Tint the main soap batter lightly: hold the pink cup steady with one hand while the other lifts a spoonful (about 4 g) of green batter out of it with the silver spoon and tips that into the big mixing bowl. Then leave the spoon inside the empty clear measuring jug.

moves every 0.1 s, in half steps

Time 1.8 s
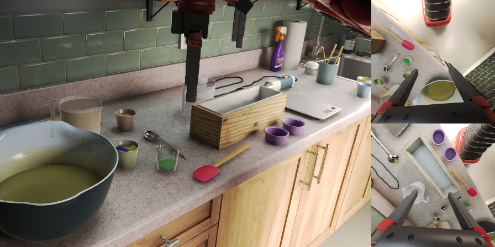C524 R541556532500600500504500400080e555493486 L506555416500600500504500400080e540493380

R502496498 L502498498
R496502500504494498500 L500504496504496498500
R482508500509484495500 L494512495512488499500
R460522500517470490500 L487522491524478496500
R436534498524454482500 L477532488535466495500
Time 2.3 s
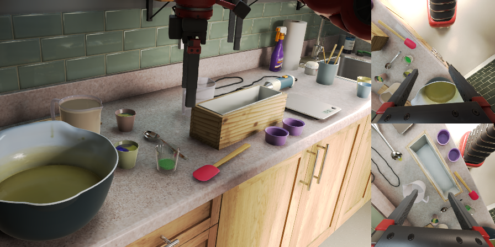C524 R538558533504600505513504401080e553495484 L505558415501600507510507401080e539496377

R416548494530438479500 L471536483545458492500
R400560491534424477500 L468542481551450489500
R395566484534414477500e441594424 L468542479556444485500e499600400
R392568478532408479500 L468542477558440483500e507608404
R392570472530404481500 L470542475558438479500
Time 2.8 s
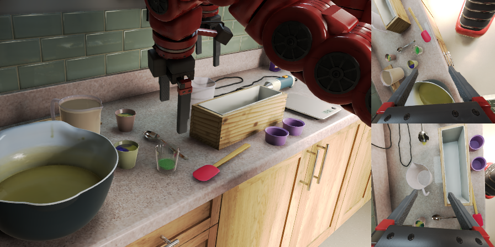C524 R518570531510595529562517424080e541508472 L498567412501591540545536418080e537515360

R394570470528400483500 L470542473558438477500
R395568466528400485500e490586431 L469544471555436473500
R397568464527400486500e503596442 L471546469553434469500
R401566461527402488500e518608459 L471544469551434469500e533630489
R405564461527406492500e528608475 L475546466549432468500e540628502
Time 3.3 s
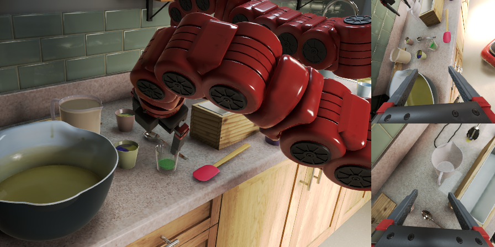C524 R498584525494588547597517481080e539526460 L491575406492571570580547462080e543538350

R409560461527410494500e543612496 L479546464545434470500e549618511
R413558460526412496500e550612519 L486546460541432470500e559602518
R416556456526412498500e556616543 L488544457537430471500e561588530
R420564452526410498500e559616554 L494542453537428473500
R422568451528410499500e550610545 L497544447535424473500e580578548
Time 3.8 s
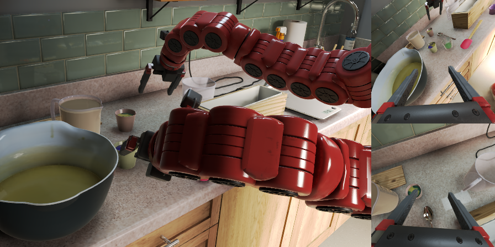C524 R480595518467579552591511540080e548547464 L488584398468554578593532516080e555559355

R428566451528414499500e540594528 L501546444535422473500e584572550
R434554454528424501500 L506548440533422473500e584562552
R449540463524440502500 L508544440532428475500
R461524470520456504500 L507538444530436477500e569540539
R478512482512474503500 L506530454526448482500e554534527
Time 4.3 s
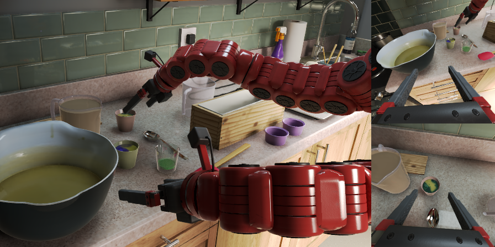C524 R469605510446571545565501576080e554561467 L489593387441545567577507563080e571570365

L505522466519462488500e539526518
L502508478511478493500
hold
hold
R502496500 L502498500500498500500
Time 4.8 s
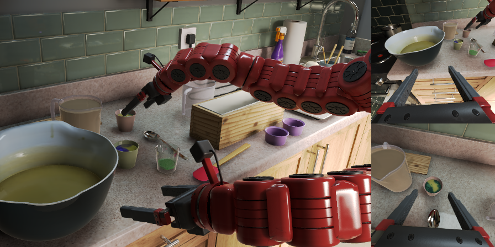C524 R468605510445571544562500578080e554562467 L489595384435544562569500573080e576573367

R502496500 L502498500
hold
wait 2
R502494498 L502496498
R502492496 L504494498
hold
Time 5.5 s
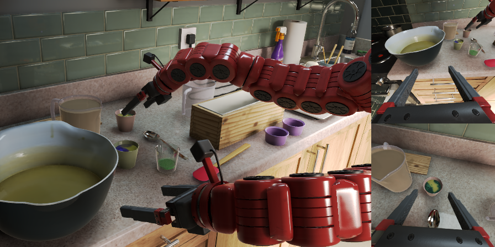C524 R468605510445571544562500578080e554562467 L489595384435544561568500573080e576573367

hold
hold
R502500500
R495514506
R487530511
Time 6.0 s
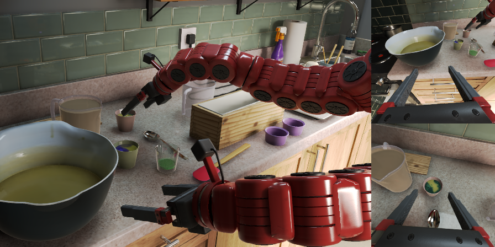C524 R468606510444571544562500578080e554562467 L490595384434544561568500573080e576573368

R476542518
R472552523 L500498498
R466552525
R468552525e433480482
R470546523e436474492
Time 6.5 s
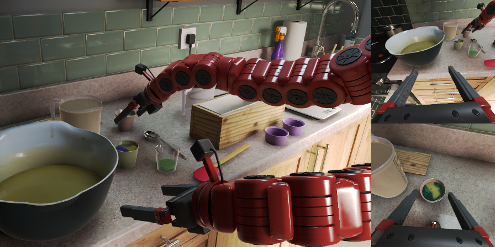C524 R461616516445571544563500578080e545561462 L489595384434544561568500573080e576573367

R474538520e440466500
R481522510
hold
hold
R502496498500500500497
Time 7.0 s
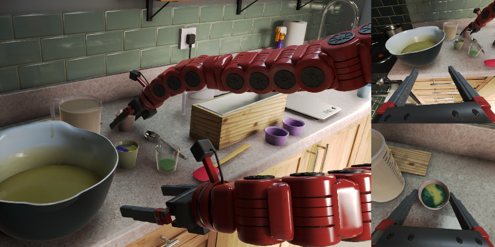C524 R458620517445571544562500578080e537557462 L489595384434544561568500573080e576573367

hold
hold
R502496500500500500497
hold
R504496500500500500497
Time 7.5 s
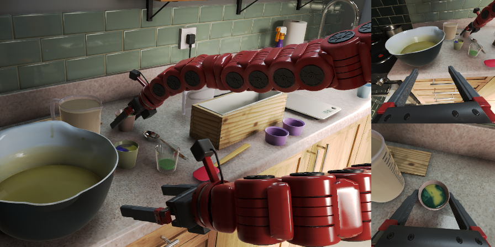C524 R458620517445571544562500578071e537556463 L489595384435544561568500573080e576573367

R504496498
R504496498500500500497
hold
R502496498500500500497
hold
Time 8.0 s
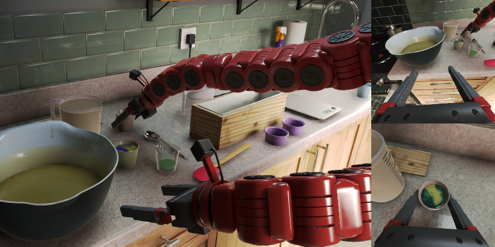C524 R458620517445571544562500578065e537556463 L489595384434544561568500573080e576573367

R504496498500500500497
hold
R504496498502500500497
hold
R502496498500500502497
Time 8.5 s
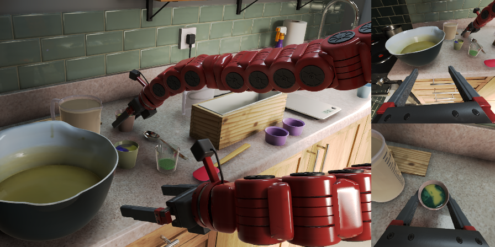C524 R458620517445571544562500578060e537556462 L489595384434544561568500573080e576573367

hold
R504496500500500500497
R504498500500500500500
hold
R504496498500500500497
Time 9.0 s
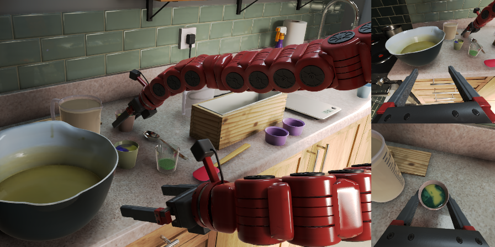C524 R458620517445571544562500578059e537557463 L489595384434544561568500573080e576573367

hold
hold
hold
hold
hold
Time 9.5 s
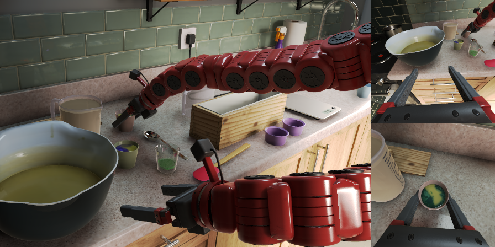C524 R458620517445571544562500578059e537557463 L489595384434544561568500573080e576573367

hold
R504496498
hold
hold
hold
